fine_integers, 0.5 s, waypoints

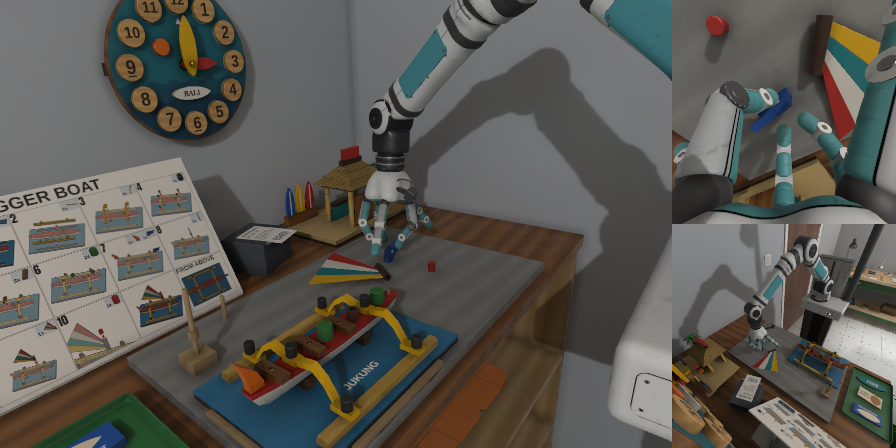R 638 -127 66, -1 9 -100, 100 9 0, 32, tips 0 -24 147, 112 -37 129, 14 20 146, -15 20 146, -113 -37 129. Base. Camera 119 589 432, 64 -69 -35, -75 -66 -6
63784,-12695,6641,-20789,-22656,-887,3229,0,-2379,14676,11237,-3692,12947,1403,1950,14622,-1456,1984,14633,-11290,-3661,12915,0,0,0

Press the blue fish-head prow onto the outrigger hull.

63798,-12668,4209,-20788,-22658,-891,3212,0,-2276,14676,11228,-3698,12955,1437,1943,14651,-1464,2014,14649,-11288,-3669,12934,-2,-1,0
